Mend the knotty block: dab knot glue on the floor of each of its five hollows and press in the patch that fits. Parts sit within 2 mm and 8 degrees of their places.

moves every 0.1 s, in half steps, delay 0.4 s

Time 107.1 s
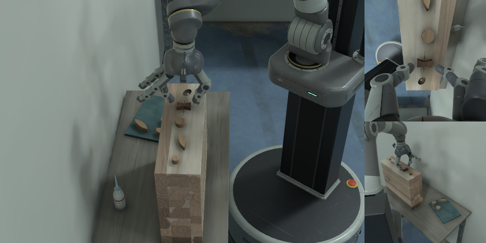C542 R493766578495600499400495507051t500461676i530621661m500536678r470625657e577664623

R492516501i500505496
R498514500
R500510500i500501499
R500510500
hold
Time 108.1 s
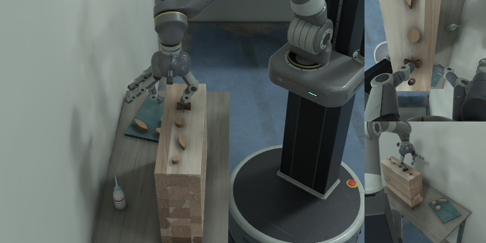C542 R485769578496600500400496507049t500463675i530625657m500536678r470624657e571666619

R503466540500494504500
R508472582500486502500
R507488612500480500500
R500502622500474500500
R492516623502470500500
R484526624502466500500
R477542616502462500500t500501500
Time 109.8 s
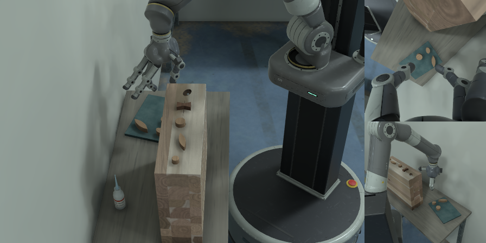C542 R476799632497600497416495446050t500462676i530625657m500536678r470624658e557670629

R492580495498488502500
R496552494498492502500
R498524496
R500508496500498502500
hold
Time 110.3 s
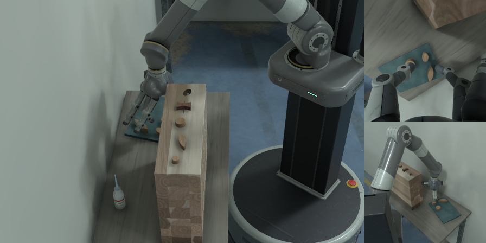C542 R470832631497600497427496432050t500462676i530625657m500536678r470624658e534686626

hold
hold
hold
hold
R500504500t500506500m500495500
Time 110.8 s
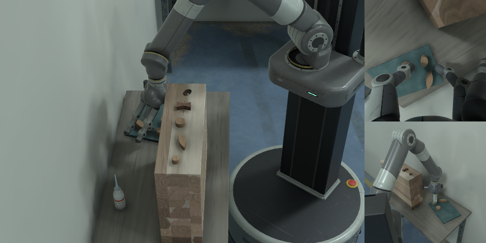C542 R470839630496600496430495429050t500462676i530625657m500536678r470624658e530690627

R500510500
R500514500t500506500m500495500
R500512500t500505500m500495500
R502512500t500503499m500496499
R502512500t500511497i500497503m500485496r500498502
R500520500t500503499i500499500m500496499r500500499
R500526500t500508498i500497502m500489497r500498502
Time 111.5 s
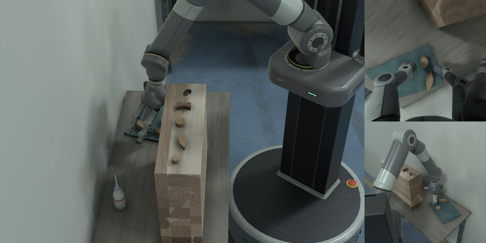C542 R470841630497600497430495429040t500468676i530625657m500531678r470624658e529691627

R500522500t500497501i500502498m500506502r500503497
R500514500
R502508500r500504496
R500504500m500503501
Rr500504496
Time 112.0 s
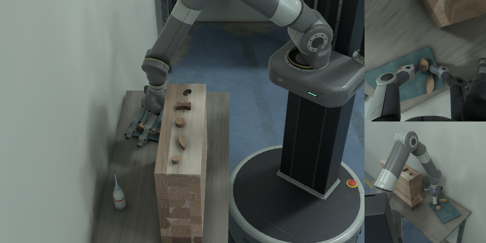C542 R470846630497600496430495429022t500475674i530622659m500521676r470621660e526694628

R500500500
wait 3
Rt500503500m500496500r500503497
Rt500504500m500495500
Rm500495500
Rt500504501m500496500r500503497
Rt500505499i500498502m500491497r500502498
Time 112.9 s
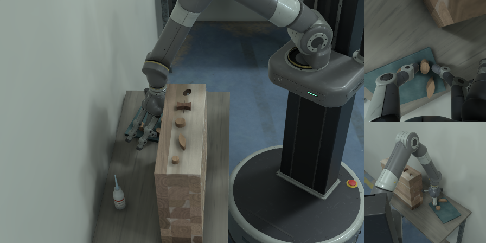C542 R470848630496600496430495429030t500473675i530625657m500526678r470622660e525695628

Rt500502500i500500501m500499500r500504497
Rt500503499i500499501m500495499r500503497
Rt500506498i500495504m500490497r500499500
Rt500508497i500491507m500487495r500492506
Rt500507497i500491507m500490496
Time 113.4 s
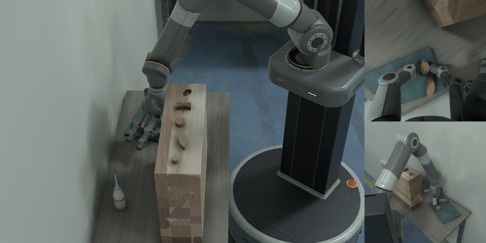C542 R470848630496600496430495429018t500477676i530624657m500519677r470620661e525695628

Rt500506498i500494504m500492497r500492506
Rt500505499i500498502m500493498r500492505
Rr500492505
R500496500t500507498m500490497r500492505
R502474500t500513495i500503498m500481492r500493504
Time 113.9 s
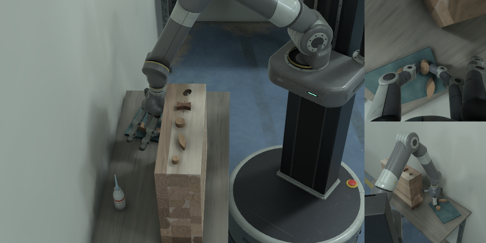C542 R470848630496600496430495429017t500478675i530609670m500518677r470615665e525695628

R502446502500504500500t500516494i500499500m500476490r500493504
R506416506500516500500t500515494i500499501m500477490r500493504
R513394509500528500500i500498501r500493504
R517378511500536500500i500496503m500478491r500494503
R519372511500540498500t500514495i500497502
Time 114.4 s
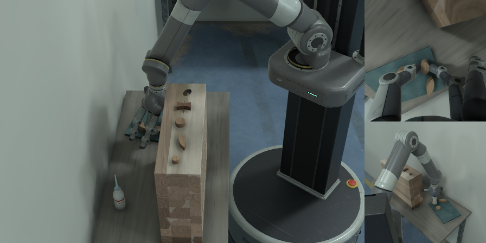C542 R470844630496600496429495429016t500479675i530610669m500518677r470604671e526694628

R519372511500542498500
R517370513500544498500i500501499m500479491r500499501
R519370513500544496500t500513495
R519370511502544496500
R520372502502544498500r500499500
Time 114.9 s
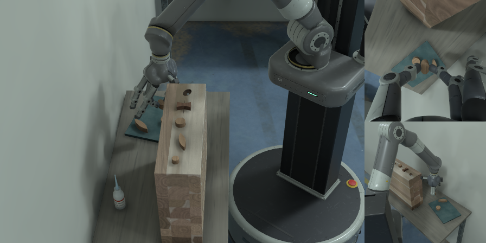C542 R474810633494600497410494457016t500479675i530605672m500518677r470596676e551674627

R525376488500546498500
R532394453500546496500
R536418419502544496500
R535450391502538498500
R537476381500534498500
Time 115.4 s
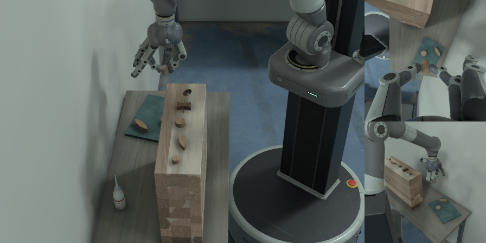C542 R479778634494600499400494494016t500479675i530603673m500518677r470594676e570665631

R539498385500534498500
R540512397500536498500
R536524427500534498500
R529528458498528500500
R515520483498516500500
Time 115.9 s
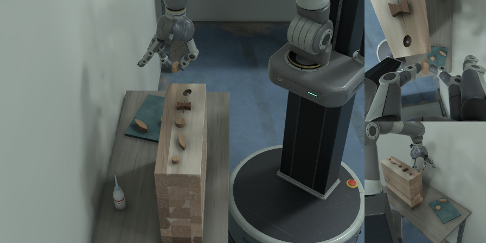C542 R491762607495600502406495535016t500479675i530603673m500518677r470594676e584661633

R506508496
hold
R500502500
hold
hold
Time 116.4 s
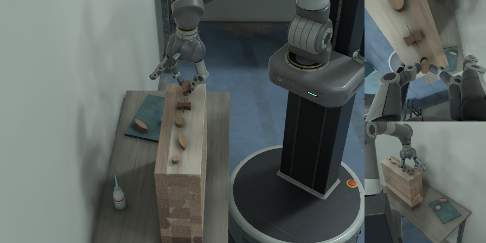C542 R497768596496600503416495554016t500479675i530603673m500518677r470594676e584662631

hold
R500506500
R500514500500502500500
R500516500
R500514502
R500510502
R500508500
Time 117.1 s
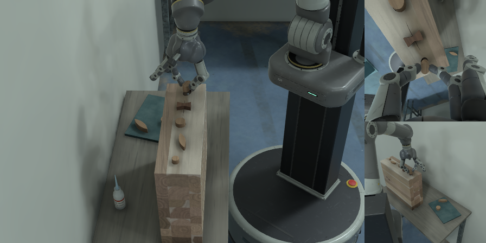C542 R497769595496600502416495553016t500479675i530603673m500518677r470594676e583662630

R500506498
R500504500
R500502500
hold
hold
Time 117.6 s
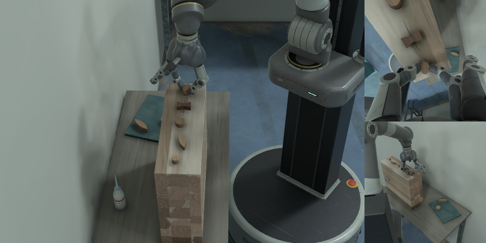C542 R497772596496600502416495554016t500479675i530603673m500518677r470594676e583662630

hold
hold
R502502500
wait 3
Rt500507498i500503498m500489496
Rt500499500i500501500m500499500
Rt500498500m500501500
Rt500497500m500502500
Rt500496500i500500501m500503499
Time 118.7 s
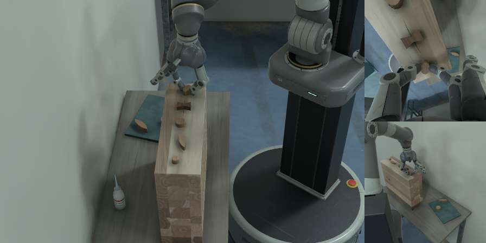C542 R497772596496600502416495554016t500479675i530603673m500518677r470594676e582662630

Rt500495500i500500501m500504499r500502499
Rt500494501i500501500r500504498
Ri500503498m500502500
R500492498t500495501
R500478498
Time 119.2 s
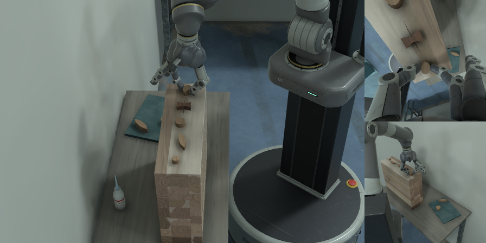C542 R497773596496600502416495554022t500477675i530603673m500522678r470594676e582662630

R498470500t500499500i500508495r500510495
R494472504i500514490r500518489
R487480509i500512492m500501501r500519488
R475490516i500514489r500514490
R471502518i500512491r500510493
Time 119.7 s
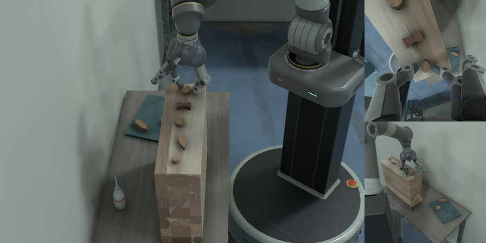C542 R497769595496600502416495554030t500471675i530602674m500525677r470598674e584662631

R477512516502500500500i500507494r500506495
R485516509i500505496r500504497
R494516504i500505495r500502498
R500514502
R500510500t500500501
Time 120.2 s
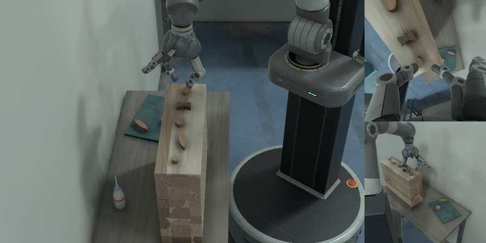C542 R492767599496600502416495554031t500471675i530619662m500526678r470622659e581662629

R500510500i500503497r500503497
Ri500503497
Ri500503497
Ri500503497r500505496
Rt500498502i500503497
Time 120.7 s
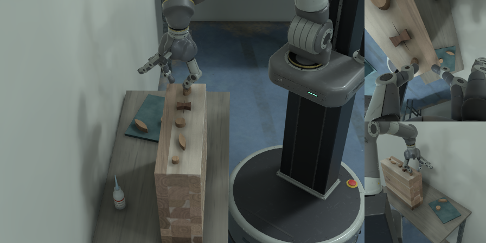C542 R491769599496600503416495554030t500473675i530619662m500526678r470621660e580663628

R498504502t500488502i500503497m500509500r500502498
R498494502t500477501m500517500
R500480502t500465500i500505496m500524500
R502466500t500470499i500506495m500522500
R503454508t500486499
R502442520t500497499i500505496
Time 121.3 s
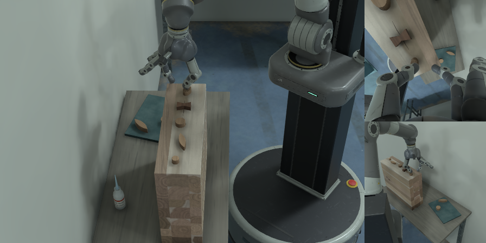C542 R491769600496600503416496554032t500472676i530616664m500527678r470625657e580663628

R503436540t500502500i500505496
R505438558t500502500i500505496
R503446564i500503497
R505454560
R504464548
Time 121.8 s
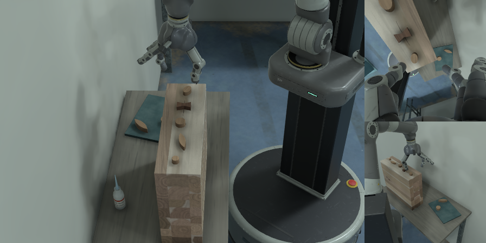C542 R491757603495600503416495554090t500441676i530620661m500555678r470625657e585661634

R503476534
R500486520
hold
hold
hold
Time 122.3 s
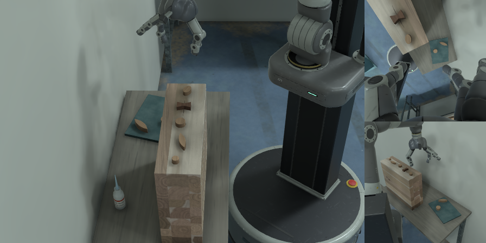C542 R492744618495600503416495554090t500442676i530624657m500555678r470625657e590660641

hold
hold
hold
hold
hold
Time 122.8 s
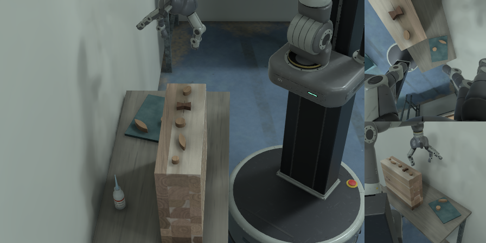C542 R492743619496600503416495554090t500442676i530624657m500555678r470625657e590660641

hold
hold
hold
hold
hold
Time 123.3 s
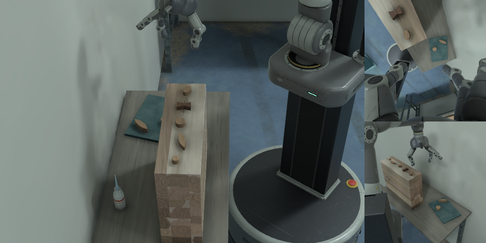C542 R492743619496600503416495554090t500442676i530624657m500555678r470625657e590660641

hold
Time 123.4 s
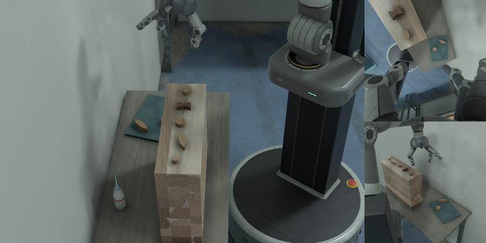C542 R492743619496600503416495554090t500442676i530624657m500555678r470625657e590660641

hold
hold
hold
hold
hold
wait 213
done
